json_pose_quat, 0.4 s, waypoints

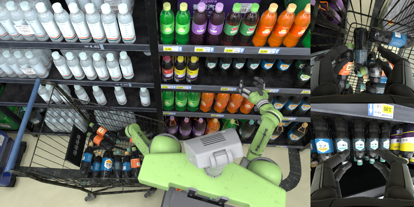R 605 -121 1189, 85 46 -25, -48 88 0, 60, tips 18 -38 147, 18 38 147, -18 38 146, -18 -37 146. L 309 413 657, 9 -22 -97, -92 -38 0, 72, tips 18 44 147, 18 -44 146, -18 -44 147, -18 44 146. Base. Camera -250 86 2432, 43 17 -88, 27 -96 -5
{"right": {"position": [0.605, -0.121, 1.189], "rotation": [0.591, -0.195, 0.768, 0.152], "gripper": 0.060, "thumb": [0.018, -0.038, 0.147], "index": [0.018, 0.038, 0.147], "middle": [-0.018, 0.038, 0.146], "ring": [-0.018, -0.037, 0.146]}, "left": {"position": [0.309, 0.413, 0.657], "rotation": [0.066, 0.825, -0.552, 0.096], "gripper": 0.072, "thumb": [0.018, 0.044, 0.147], "index": [0.018, -0.044, 0.146], "middle": [-0.018, -0.044, 0.147], "ring": [-0.018, 0.044, 0.146]}, "base": [0.000, 0.000, 0.000]}

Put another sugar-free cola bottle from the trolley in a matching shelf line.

{"right": {"thumb": [0.018, -0.039, 0.147], "index": [0.018, 0.037, 0.147], "middle": [-0.018, 0.039, 0.146], "ring": [-0.018, -0.037, 0.147]}, "left": {"position": [0.299, 0.425, 0.581], "rotation": [-0.016, 0.801, -0.558, 0.219], "gripper": 0.067, "thumb": [0.018, 0.042, 0.147], "index": [0.018, -0.042, 0.146], "middle": [-0.018, -0.042, 0.147], "ring": [-0.018, 0.042, 0.146]}}
